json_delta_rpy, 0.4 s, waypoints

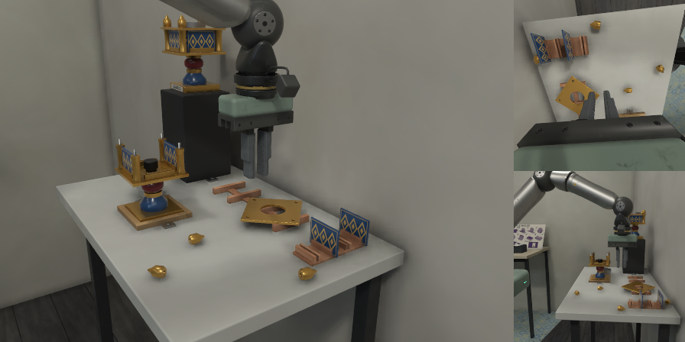R 621 -27 129, 0 0 -100, -100 1 0, 16. Base. Camera 230 -583 357, 55 77 -32, 82 -57 1

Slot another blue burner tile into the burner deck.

{"arm": {"position": {"x": 64.5, "y": -92.7, "z": -51.8}, "rotation": {"roll": 0.0, "pitch": -0.4, "yaw": 0.1}}, "base": {"forward": -0.2, "left": 0.0, "turn_left": 0.0}}
